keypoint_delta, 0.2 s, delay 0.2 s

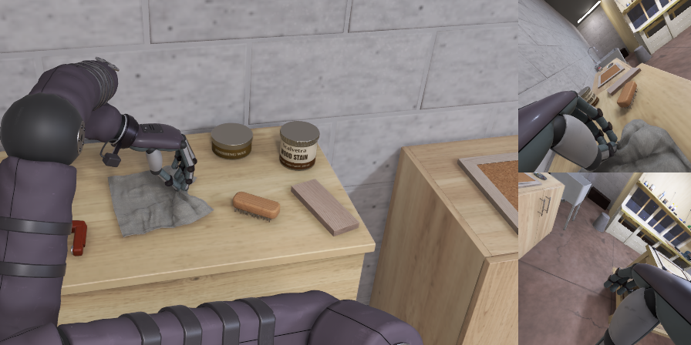R 219 662 371, 0 100 0, 100 0 0, 114, tips 15 -24 137, 21 109 141, 4 109 141, -13 110 136, -28 111 118. L -122 776 1041, 29 95 10, -90 30 -31, 0, tips 15 -36 140, 22 -47 142, 4 -41 140, -13 -42 136, -27 -45 121. Camera 1725, 3 58 81, 100 -4 0

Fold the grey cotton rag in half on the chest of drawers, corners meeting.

R500500500500501500500500500 L466500489539486514536479513t504460480i495523488m501510494r500500500
